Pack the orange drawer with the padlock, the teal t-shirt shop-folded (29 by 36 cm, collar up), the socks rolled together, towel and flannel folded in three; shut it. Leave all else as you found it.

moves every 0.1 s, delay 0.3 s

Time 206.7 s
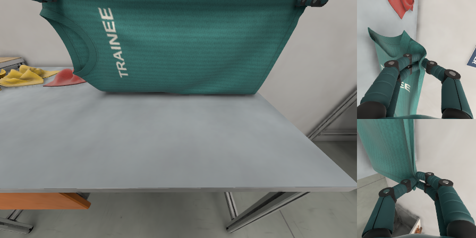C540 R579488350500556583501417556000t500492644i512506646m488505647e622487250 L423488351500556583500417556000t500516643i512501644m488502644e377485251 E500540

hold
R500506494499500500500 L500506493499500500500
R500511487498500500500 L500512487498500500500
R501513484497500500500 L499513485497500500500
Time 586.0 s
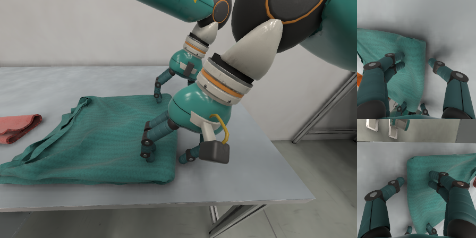C540 R497550279457590498410457496050t500466646i512533647m488533646e589501249 L494549329457590498590543504049t500534645i512468646m488467647e452472304 E517540

R500503500 L500503500
L500503500
hold
hold
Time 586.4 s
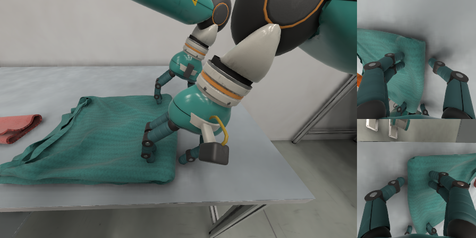C540 R497550280457590498410457496049t500467645i512533647m488533646e589501249 L494550329457590498590543504049t500534645i512468646m488467647e453473304 E517540

R499501500t500498500 Lt500501500
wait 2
Rt500498501
hold
Rt500498501 Lt500502500
Lt500502501
hold
Rt500497500
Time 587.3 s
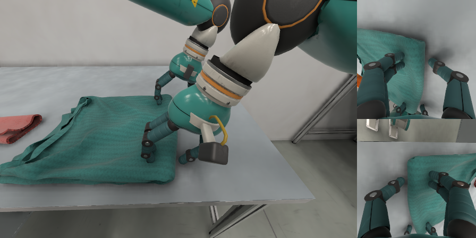C540 R497550280457590498410457496050t500466645i512533647m488533646e589501249 L494550329457590498590543504049t500534646i512468646m488467647e453473304 E517540

hold
Rt500504500i500495500m500495500 Lt500495500i500504500m500505500
R499502500 L499502500
R498502500i500495500 L498502500t500495500i500505500m500505500
R497502499t500505500i500495500m500495500 L497501500t500495500i500504500m500505500
Rt500504500i500495500m500495500 L497501500t500495500i500504500m500505500
R498501499t500504500i500495500 L498501500t500495500i500504500m500505500
R498501500t500504500i500495500m500495500 L498501500t500495500i500504500m500505500
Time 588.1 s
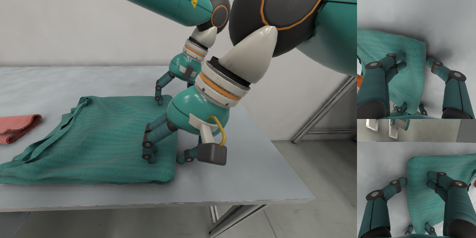C540 R496551279457590498410457496040t500471645i512528647m488528646e588502249 L493551329457590498590543504039t500528646i512472646m488473647e452473304 E517540

R498501500t500504500i500495500m500495500 L498502500t500495500i500504500m500505500
R498501500t500504500i500495500 Lt500495500i500504500m500505500
R498502500t500504500i500495500m500495500 L498501499t500495500i500504500m500505500
Rt500504500i500495500m500495500 L498501499t500495500i500504500m500505500
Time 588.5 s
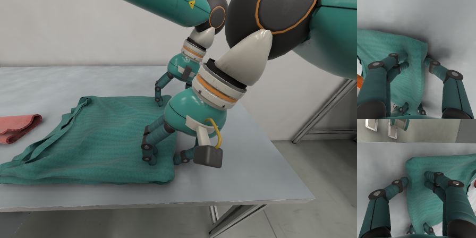C540 R495551279457590498410457496030t500476645i512523647m488523646e588502249 L492551329457590498590543504029t500523646i512476646m488478647e451473305 E517540

R498501500t500504500i500495500 L498502500t500495500i500504500m500505500
R498501500t500504500i500494500m500495500 L498502500t500494500i500505500m500505500
R498501500t500504500i500494500m500495500 L497501500t500494500i500505500m500506500
R498501500t500505500i500494500m500495500 L498501500t500494500i500505500m500506500
